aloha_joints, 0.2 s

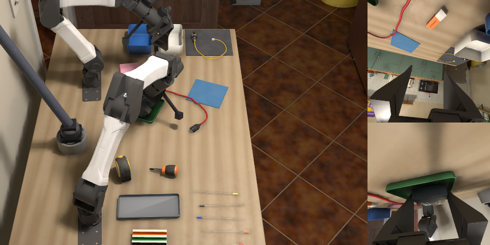R joints 57 49 59 73 52 -93, 255 130 872, -53 32 -78, -51 -86 -1, 75. L joints -8 -28 125 40 85 -6, 338 328 1006, 68 0 -74, 0 100 0, 75. Camera 224 -1204 2232, 8 67 -73, 99 -11 2
[-0.141, -0.487, 2.187, 0.705, 1.476, -0.102, 1.00, 0.992, 0.859, 1.034, 1.277, 0.899, -1.628, 1.00]

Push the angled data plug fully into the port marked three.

[-0.141, -0.487, 2.187, 0.705, 1.476, -0.102, 1.00, 0.992, 0.859, 1.027, 1.295, 0.899, -1.627, 1.00]
